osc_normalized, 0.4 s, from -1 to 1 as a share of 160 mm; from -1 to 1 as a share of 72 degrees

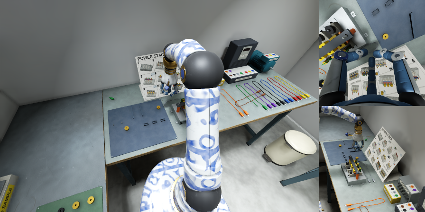R 560 -34 151, 0 0 -100, 81 58 0, 12, tips 0 -19 143, 10 6 142, -10 6 142. Base. Camera 16 135 690, 64 -13 -76, -20 -98 0

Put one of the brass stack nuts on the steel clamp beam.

[0.062, 0.170, -0.125, 0.002, 0.003, 0.087, 0.51, 0.000, 0.000, 0.000, 0.000, 0.000, 0.000, 0.000, 0.000, 0.000, 0.000, 0.000, 0.000]
